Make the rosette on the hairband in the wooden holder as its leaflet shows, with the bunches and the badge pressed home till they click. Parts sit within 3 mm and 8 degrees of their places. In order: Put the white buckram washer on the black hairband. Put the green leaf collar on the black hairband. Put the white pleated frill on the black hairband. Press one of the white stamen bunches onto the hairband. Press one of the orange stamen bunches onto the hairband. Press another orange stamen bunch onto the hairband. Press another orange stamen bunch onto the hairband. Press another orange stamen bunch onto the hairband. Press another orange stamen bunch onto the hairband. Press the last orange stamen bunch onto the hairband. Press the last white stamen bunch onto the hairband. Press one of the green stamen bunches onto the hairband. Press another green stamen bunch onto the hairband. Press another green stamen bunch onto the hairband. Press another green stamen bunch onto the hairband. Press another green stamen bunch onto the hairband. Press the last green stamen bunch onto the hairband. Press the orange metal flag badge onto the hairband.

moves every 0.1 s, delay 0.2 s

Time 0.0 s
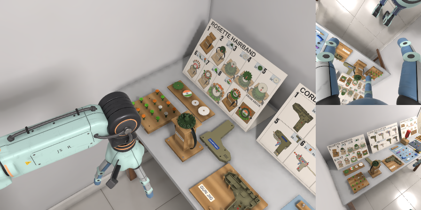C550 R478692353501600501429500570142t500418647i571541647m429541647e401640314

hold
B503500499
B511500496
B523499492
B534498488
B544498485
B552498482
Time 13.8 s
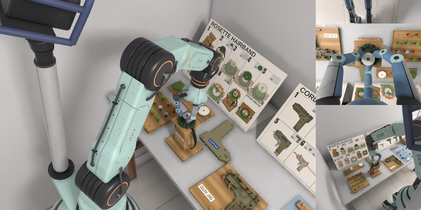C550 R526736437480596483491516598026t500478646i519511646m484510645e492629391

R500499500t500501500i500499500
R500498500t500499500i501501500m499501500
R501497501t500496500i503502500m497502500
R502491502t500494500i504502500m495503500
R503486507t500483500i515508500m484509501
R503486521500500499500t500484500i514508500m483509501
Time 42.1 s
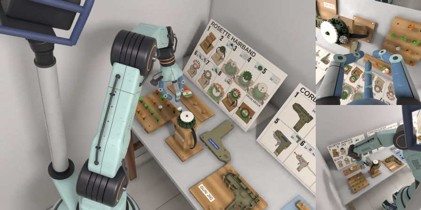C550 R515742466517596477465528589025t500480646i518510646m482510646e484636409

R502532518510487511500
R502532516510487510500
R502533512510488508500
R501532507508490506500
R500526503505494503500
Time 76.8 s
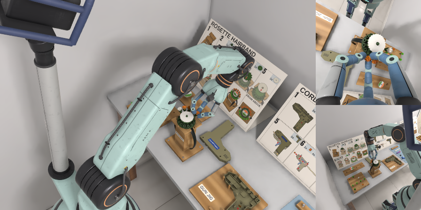C550 R536736441449583478451493587010t500486645i511506645m489506644e510645401

R500501500
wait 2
R500501500t500509495i488493493m512493493
Rt500499500i499500500m501500500
R501500500t500498500i502501500m498501500
R502498501t500496500i503502500m497502500
R505493502
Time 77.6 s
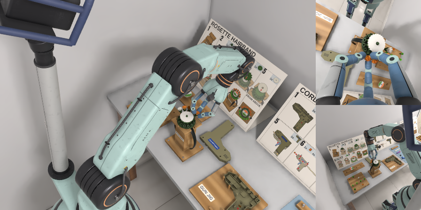C550 R536736441449583478451493587014t500484646i512507646m488507645e510646401

R506487505m498501500
R501478512501500498500i503502500m498501500
R492473519502501495500t500499501i503502501m497502501
R475481522502502492500t500498501i503502501m497502501
R459494522503502491500i503501501m497502501
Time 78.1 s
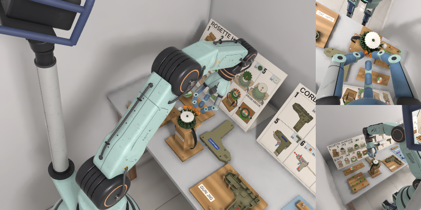C550 R537727446452585480451493587021t500481645i516509645m485509645e508644401

R451503521504502490500
R450507519504502489500
R451511517504502489500
R452514516504502490500
R453519515504502490500
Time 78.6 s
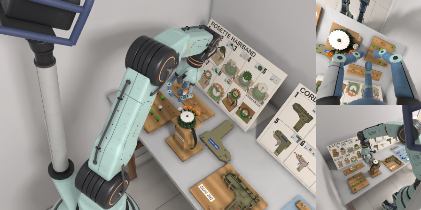C550 R512729457469594486453498588026t500479646i518510646m482511646e491632398

R456524514505502490500
R460531513505502490500
R466535511504502490500
R472542509505502490500
R478546507505502490500
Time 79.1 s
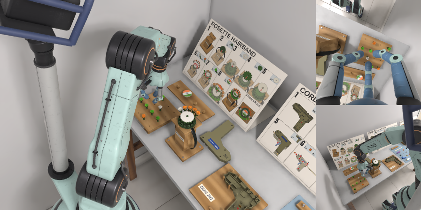C550 R489744465488599494456500590026t500479646i518510646m482511646e480630401

R486544504504502493500
R493539502503501496500
R498528501
R500518500500500499500
R500510499
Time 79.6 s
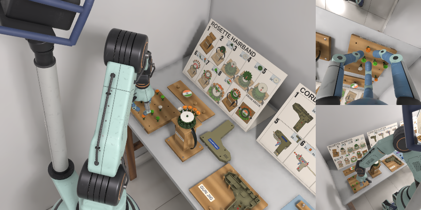C550 R483765468499600500459500591026t500479646i518510646m482511646e478636411

hold
R500501500
hold
hold
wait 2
R501507500
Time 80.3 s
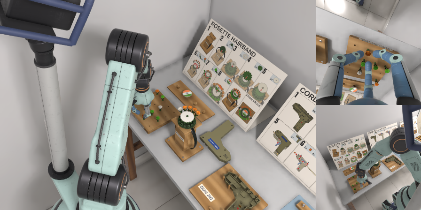C550 R483768468500600500459500591026t500479646i518510646m482511646e478638413

R501514500
R500514500
R500508500501500500500
R500504500
hold
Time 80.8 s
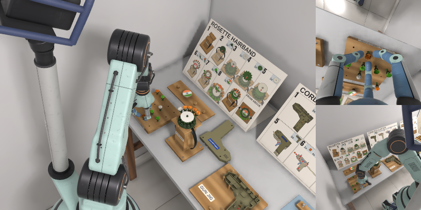C550 R483773468500600500459500591026t500479646i518510646m482511646e479640416

hold
hold
Rt500504500i496498500m504498500
hold
Rt500504500i496498500
Rt500501500m501499500
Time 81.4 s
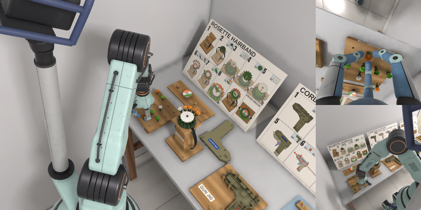C550 R483773468500600501459500591021t500482646i516509646m484510646e479640416

Rt500502499i497498498m503498498
Ri498499499m501499499
Rt500502499i497499499m503498499
hold
R500495500
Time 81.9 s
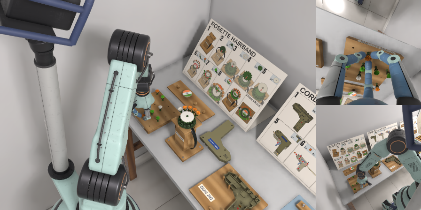C550 R483773468500600501459500591015t500484646i513507646m486508645e479640416

R500488500
R501476499500501501500
R503463499500502503500i498499499
R507454497500503505500
R511450495500505508500
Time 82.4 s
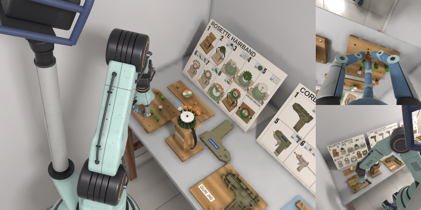C550 R483763468498600501460498592015t500484646i513507646m487508646e478635410

R516451492500505510500
R523453489499505511500t500501500
R530458486499506511500
R536463484499506511500i499499499
R540470481499505511500
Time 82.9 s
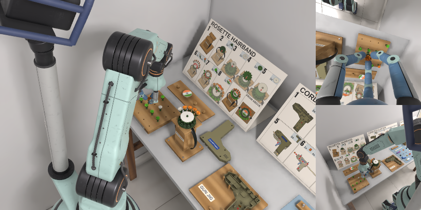C550 R494736462481598502470492595015t500484646i513507646m487508646e481626393

R544475479499505511500
R547481478498506511500
R548487478498506511500
R549491477498505511500
R550493476498505511500
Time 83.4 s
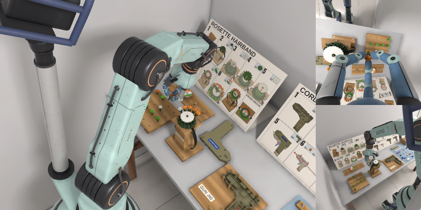C550 R517723451461592504482488598015t500484646i513507645m487508646e491628388

R549497475497505511500
R548503473497504510500
R535513477498504508500
R515524485498503505500
R500525492
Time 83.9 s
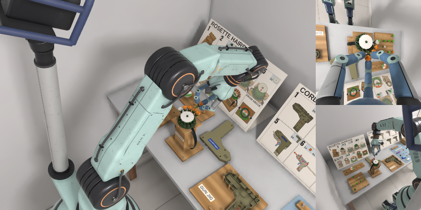C550 R541723437444583506493489599015t500484646i513507645m487508646e509638390

R494518497
R493511500
hold
R499501500500500500500
R500501500
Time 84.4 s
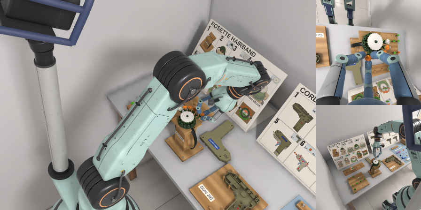C550 R540732435443582505494490599015t500484646i513507645m487508646e511640391

hold
hold
Ri499500500
hold
Rm502499499
Ri498499500
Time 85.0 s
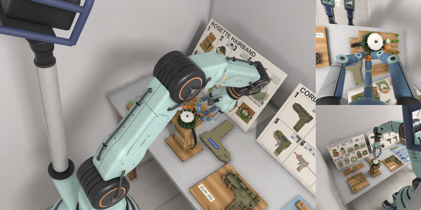C550 R540732435443582505494490599015t500484646i513507646m487508646e511640391

hold
R499501500501500498500
R498503499501501495500i498499499
R496504499501501495500
R495506500501501497500
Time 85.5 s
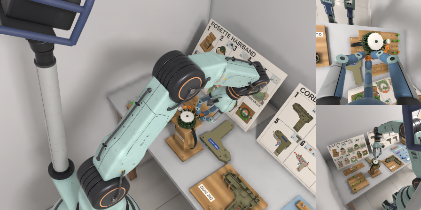C550 R540733435446584506494489599015t500484646i513507646m487508646e509638390

R496506501
hold
hold
hold
R499501500t500506498i494496497m507496497
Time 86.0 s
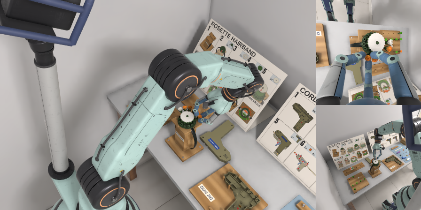C550 R538735435448585507495488599015t500484646i513507646m487508646e508637389

R498503500t500511495i487492492m514492492
R496506500t500516492i480489487m520488487
R494508500i480489487m519488487
R495508500t500517491i478488486m520487486
R495507501m520487486
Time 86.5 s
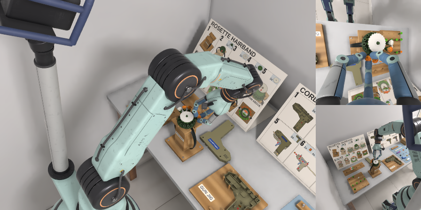C550 R537736435448585508495488599010t500486645i512506644m489507644e508637390

R498504500t500517491i478488486m520488486
R500501500
R500501500
hold
hold
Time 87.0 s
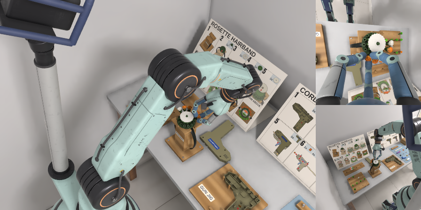C550 R537736435448585507495488599010t500487645i512506645m489507644e508637390

R500501500t500509496i488494494m511493494
R500500500t500499500i499500500m500499500
R501500500t500498500i502501500m498501500
R502498500t500496500i503502500m497502500
R505493500
R506486502
R500481515499501498500t500499500i501501500
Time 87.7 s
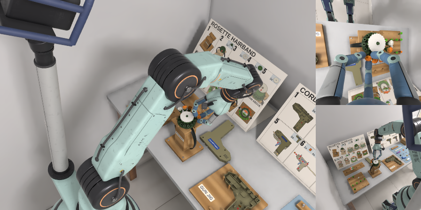C550 R538735435448585507495489599017t500483645i514507645m487509645e508637389

R491480531498502495500t500498501i502502501m497501501
R481486542497502492500t500497501i503502501
R474493546497503489500m497501501
R472497546498503488500i502501501m498501501
R470499546498504489500m498501501
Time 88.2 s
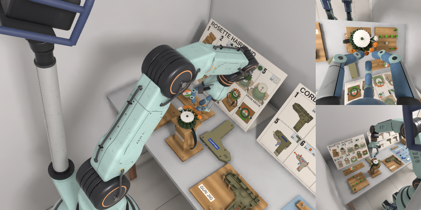C550 R534727450456590505497493600023t500480646i517510646m484510646e500635394

R469501547498504489500
R469502546498504488500
R469502545498504488500
R469503545498504488500
R468505546499504488500
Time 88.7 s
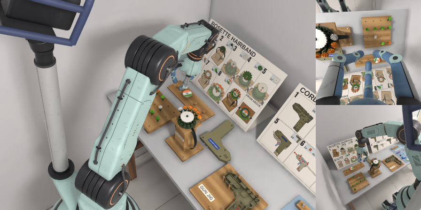C550 R518727475478597503503498600026t500479646i518510647m482511647e490635404

R469506545499503489500
R472507541499503491500
R476508536500503493500
R484508525500502496500
R491507514
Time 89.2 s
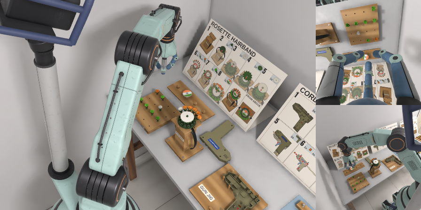C550 R502730499497600500509501600026t500479646i518510647m482511647e482644419

R496505506501500499500
R498503502
hold
R500501500
hold
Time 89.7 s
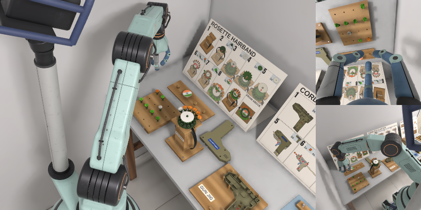C550 R498733505500600500510500599026t500479646i518510647m482511647e480647422

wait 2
R500504499e500504500
R499511499e500512500
R499517499e500520499
R499521500e500525500
R500525500e501525501
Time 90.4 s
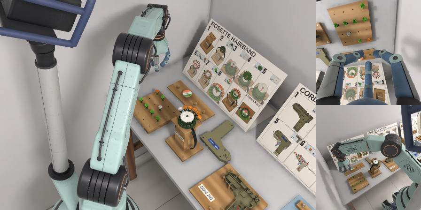C550 R498737504500600500510500599026t500479646i518510647m482511647e480652422

R501526501e501524501
R501523501e501523501
R500519500e501521500
R500520500e501521500
R500523500e501522501
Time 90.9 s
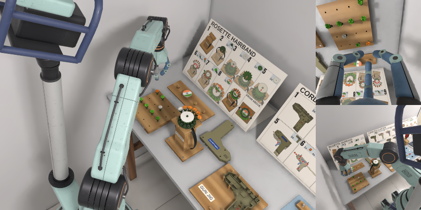C550 R498750504500600500510500599026t500479646i518510647m482511647e480665422

R500521500e501521500
R501521500e502521500
R501521500e502521500
R500521500e502521500
R500518500e502520499
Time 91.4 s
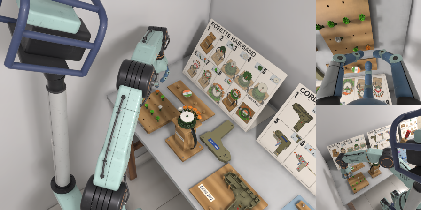C550 R498762504500600500510500599026t500479646i518510647m482511647e481676422

R500511500e502515499
hold
hold
hold
R500502500
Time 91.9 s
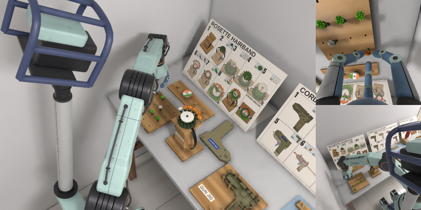C550 R498768504500600500510500599026t500479646i518510647m482511647e482682422

hold
R500501500
R500504500
R500508500
R499512499
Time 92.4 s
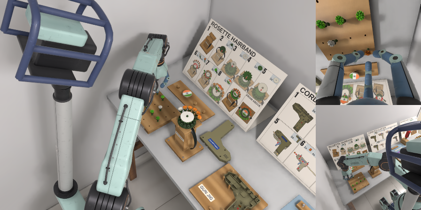C550 R498768504500600500510500599026t500479646i518510647m482511647e482683422

R499513499
R500509499
R500505500
hold
hold
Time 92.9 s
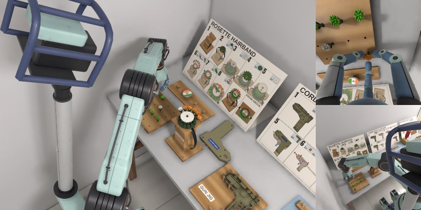C550 R498774504500600500510500599026t500479646i518510647m482511647e482684423

hold
Rt500505500i495498500m504497500
hold
Ri495497500m505497500
Rt500502499i497498498m504498498
Rt500503499i496497498m504498498
Rt500501500i498499499m502499499
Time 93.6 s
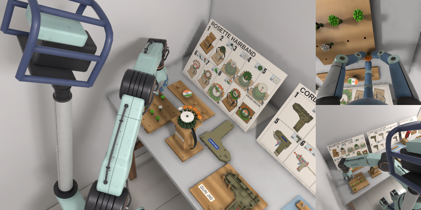C550 R498774504500600500510500599016t500484646i514508647m486508647e482684423

Rt500502499i497498499m503498499
hold
R500497500t500502499
R500490500i497499499
R500479499500500501500m502499499
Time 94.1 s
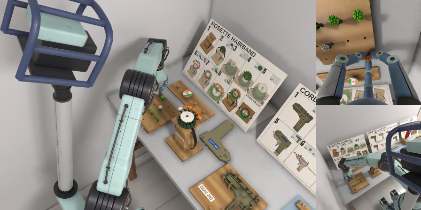C550 R498774504500600500510500599014t500485646i513507646m487507646e482684423

R502466497501500502500
R504458494501501503500
R507453490502503505500
R510454485503503507500
R514455479504503507500
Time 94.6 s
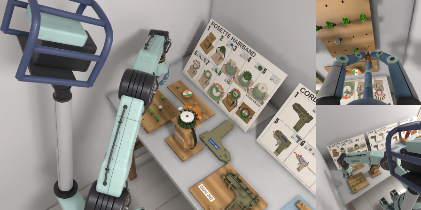C550 R499757502497600502511499599014t500485646i512507646m487507646e482677416

R517460474504503508500
R521465469503504508500
R523470465503504508500
R525475462503503509500
R526480460503503509500
